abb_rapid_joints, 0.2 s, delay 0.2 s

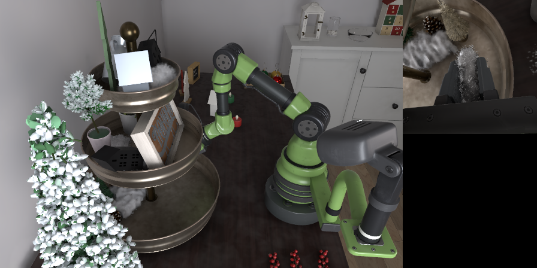R joints 24 57 128 136 74 -14, 368 -98 860, 85 0 -52, -8 -99 -13, 22. Camera 204 700 1468, 8 -82 -57, -100 -9 -1
MoveAbsJ [24.3,57.0,127.8,136.1,74.2,-14.1], vmax, fine, tool0;
g_MoveTo 22.2;

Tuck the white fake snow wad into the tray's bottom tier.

MoveAbsJ [16.5,60.9,117.4,150.7,61.5,2.5], vmax, fine, tool0;
g_MoveTo 16.9;
